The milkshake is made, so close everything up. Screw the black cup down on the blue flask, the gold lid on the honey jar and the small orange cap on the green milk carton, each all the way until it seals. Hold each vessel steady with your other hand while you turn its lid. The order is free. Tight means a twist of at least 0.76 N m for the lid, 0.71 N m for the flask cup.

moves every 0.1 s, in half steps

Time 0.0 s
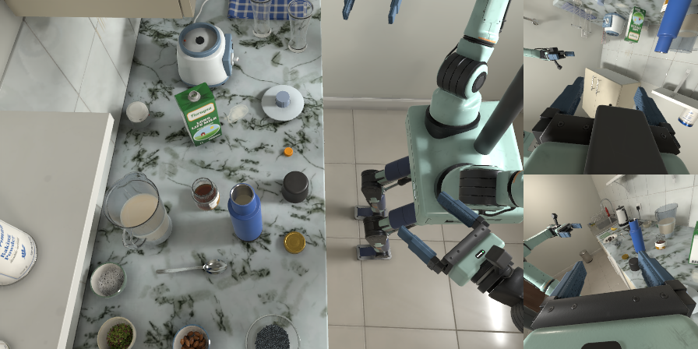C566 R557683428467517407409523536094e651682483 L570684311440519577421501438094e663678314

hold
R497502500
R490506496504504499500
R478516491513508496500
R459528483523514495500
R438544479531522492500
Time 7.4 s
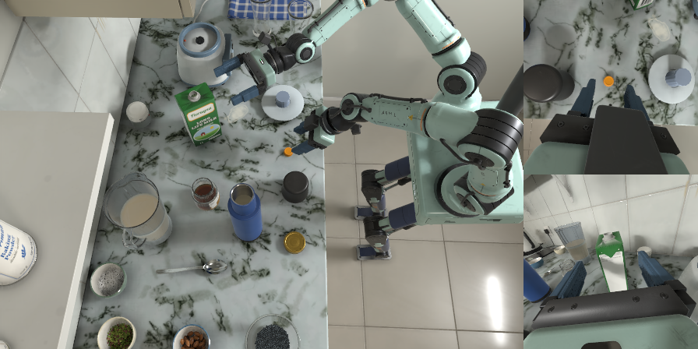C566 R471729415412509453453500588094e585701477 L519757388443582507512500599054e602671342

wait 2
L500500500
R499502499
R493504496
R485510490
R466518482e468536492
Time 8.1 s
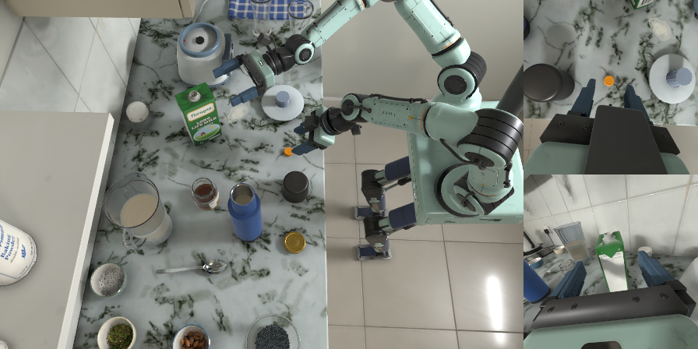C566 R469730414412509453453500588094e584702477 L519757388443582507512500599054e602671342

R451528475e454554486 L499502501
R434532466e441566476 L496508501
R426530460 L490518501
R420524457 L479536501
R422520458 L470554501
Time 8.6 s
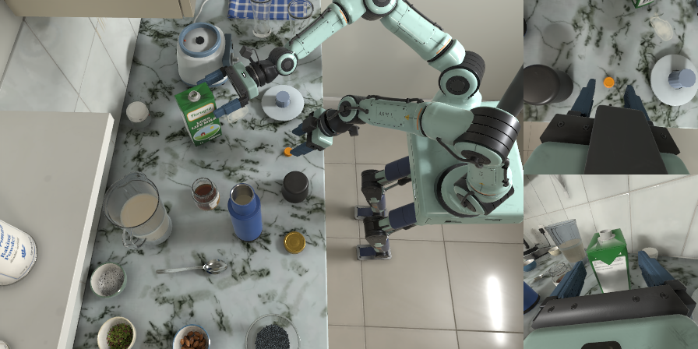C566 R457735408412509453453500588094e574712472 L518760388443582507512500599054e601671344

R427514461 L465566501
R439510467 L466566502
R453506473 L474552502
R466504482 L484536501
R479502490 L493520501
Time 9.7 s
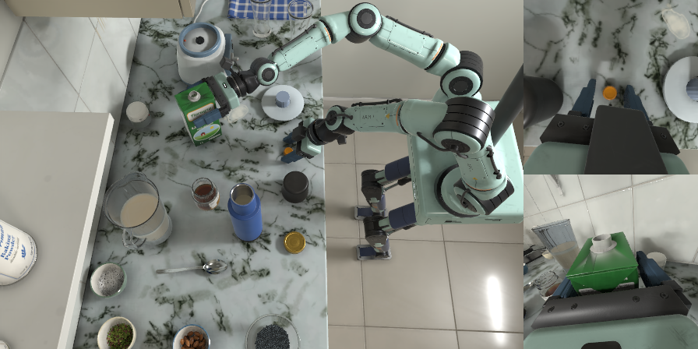C566 R446737402412509453453500588073e565722462 L512771389443582507512500599039e594675352

L500500500500500500461
hold
hold
hold
R500500500500500500490 L499498501
L499494501
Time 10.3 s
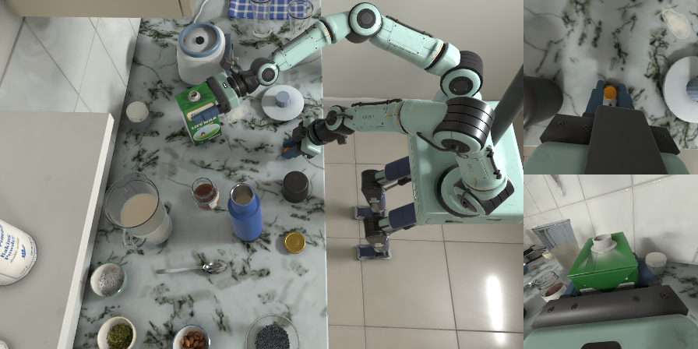C566 R446737402412509453453500588063e565722462 L512771389443582507512500599026e594675352

L497490500
L497486500
L496480498
L496474498
L494466500
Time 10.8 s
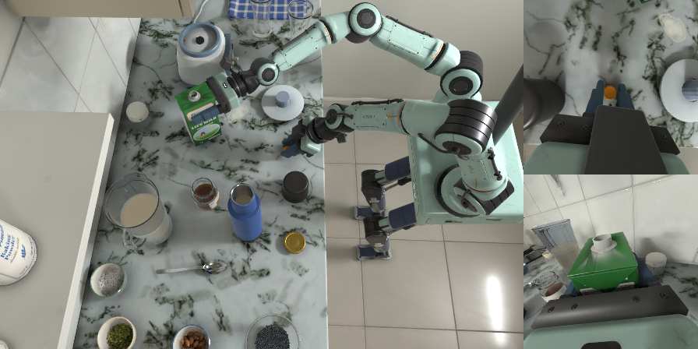C566 R446737402412509453453500588063e565722462 L512768389443582507512500599026e594675350

L493458501
R500496500 L493450501
R501490501 L491442503
R510476502 L489432500
R521462502500502500500 L489422500500502500500
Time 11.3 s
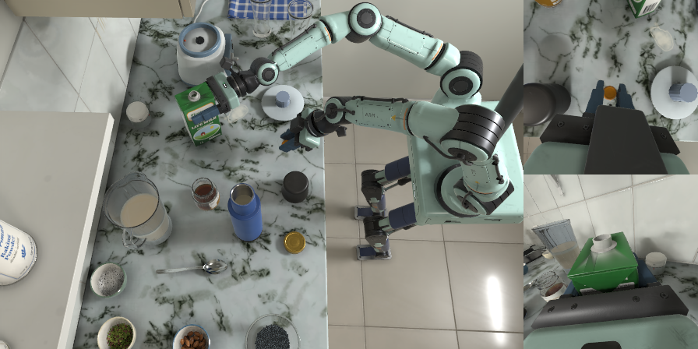C566 R446736402412509453453500588063e565722462 L510759389443582507512500599026e596674346

R540450495 L493412498500506500500
R561448486501504501500 L499402499499514499500
R588454474500506500500 L510396496500528497500
R614464466500508500500 L521388493499540496500
R634476458500510500500 L537378490499560496500
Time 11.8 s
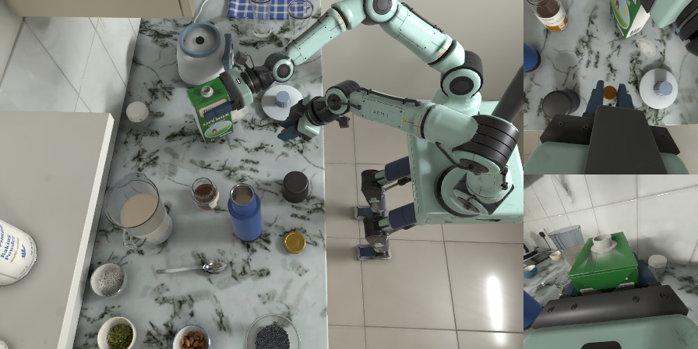C566 R458728399411509455455500589063e573705462 L510741388445583512522500597026e601672339

R645488456500512500500e581388478 L551366487499574496500
R650496454500512500500e578400475 L561358486500586497500
R652502457500512500500e576414475 L567358486503592500500
R655508463500512500500 L563372487503586503500
R658514466500512500500 L554392490504574504500
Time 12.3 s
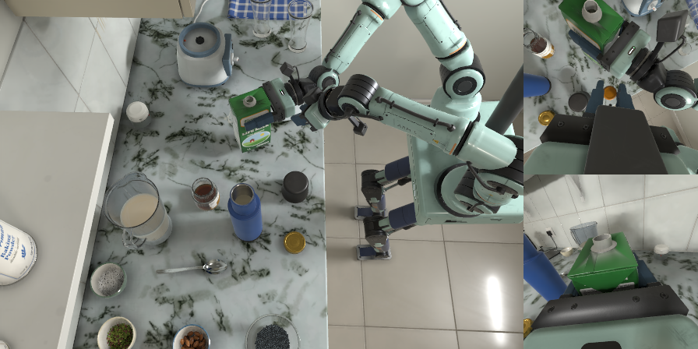C566 R482727391408509461461500592063e587686458 L519719386458584534562500578026e610670328

R652520471500512500500 L540418493504556504500
R641524477500510500500 L528442495504540504500
R622526480500510500500 L516470499
R602526486 L506492503
R577520488501506501500 L496514510
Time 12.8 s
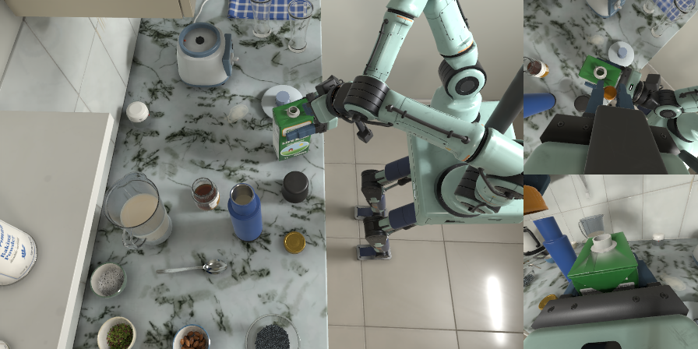C566 R510731386406509468468500595063e595679455 L526706385469582548584500554026e612670326

R553514491 L490532515
R530506494 L487542521
L485546522
L488540520
L491528514
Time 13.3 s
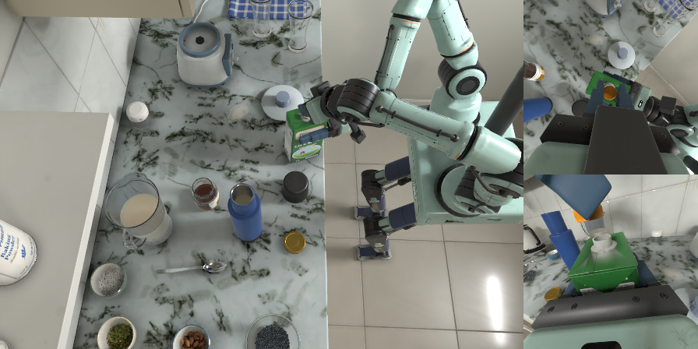C566 R517733385405509470470500595063e596679454 L524712388469582548584500554026e610671328

hold
R501500499 L498508504
hold
hold
hold
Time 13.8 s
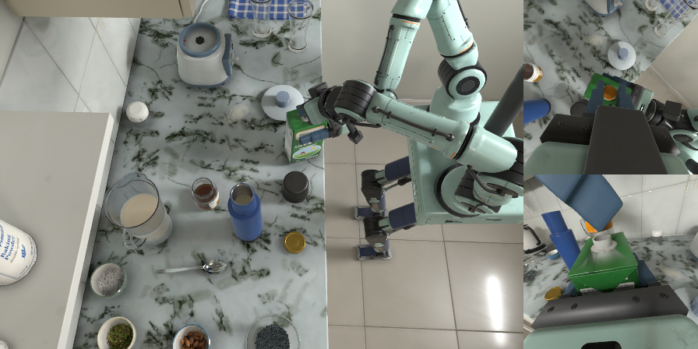C566 R517733385405509470470500595063e596679454 L523714389469582548584500554026e609671328

hold
L500502500
L501506499
L501508499
L500510497
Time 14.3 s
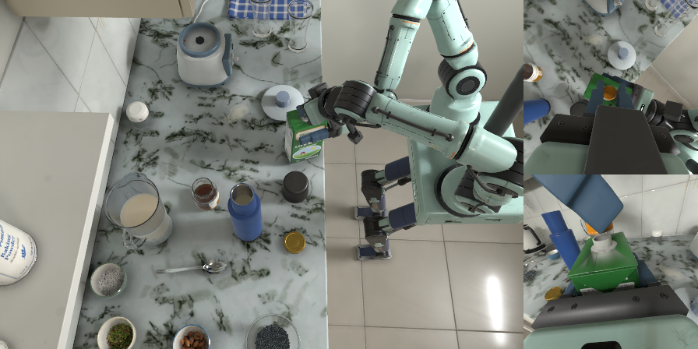C566 R517733385405509470470500595063e596679454 L523715389469582548584500554026e609671328

L500510497
L500512500
L500510500
L499508501
L500508500
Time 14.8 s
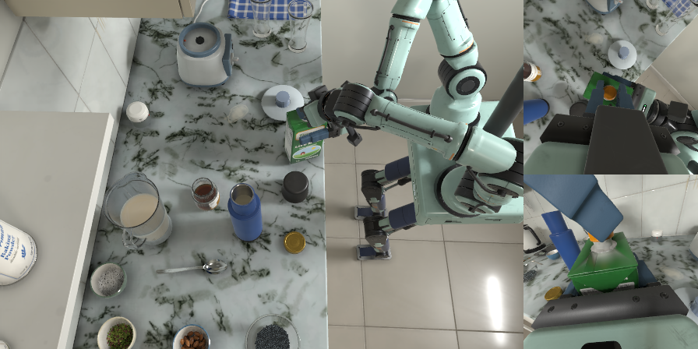C566 R517733385405509470470500595063e596679454 L523717389469582548584500554026e609671328

L500506497
L501506499
L503504500
hold
L500504500
